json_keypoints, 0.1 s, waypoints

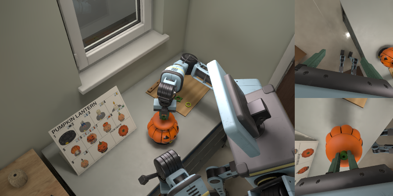R 451 -240 188, 0 0 -100, -99 15 0, 23. L 494 179 307, 0 0 -100, 0 -100 0, 110. Base. Camera 574 527 1262, -3 -64 -77, -100 5 -1
{"right": {"points": [450.6, -240.3, 307.9, 472.3, -243.4, 188.0, 430.0, -237.1, 187.8]}, "left": {"points": [494.3, 179.0, 427.4, 494.4, 114.0, 307.4, 494.3, 244.0, 307.4]}, "base": [0.0, 0.0, 0.000]}

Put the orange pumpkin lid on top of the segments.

{"right": {"points": [450.2, -240.2, 305.8, 460.9, -241.5, 185.9, 440.9, -238.6, 185.7]}, "left": {"points": [494.2, 179.1, 427.4, 494.3, 114.1, 307.4, 494.2, 244.1, 307.4]}}
